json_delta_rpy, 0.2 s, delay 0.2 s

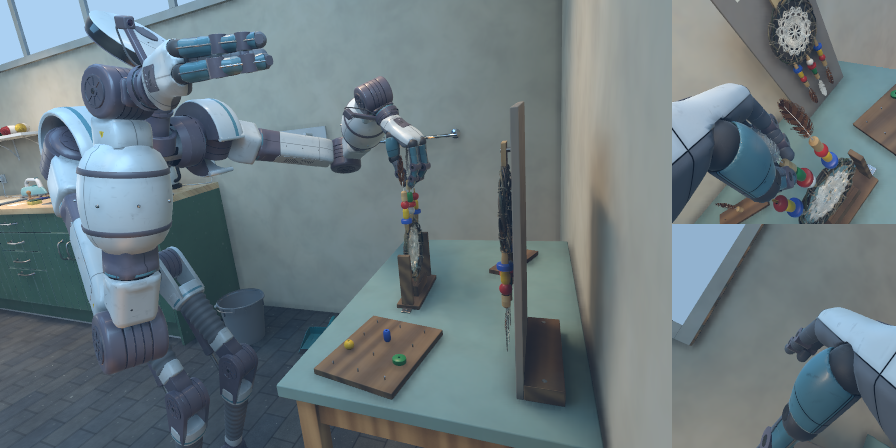R 739 -226 596, 73 68 3, 68 -72 -9, 119, tips 21 -14 152, 30 130 154, 6 130 155. L 691 303 316, 0 0 -100, -96 26 0, 2, tips 21 -45 153, 30 -72 154, 6 -61 152. Base. Camera 1161 -660 501, -58 77 -25, 81 57 -13

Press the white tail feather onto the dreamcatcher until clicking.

{"left": {"position": {"x": -0.1, "y": 0.0, "z": -0.8}, "grip": 0.00}}
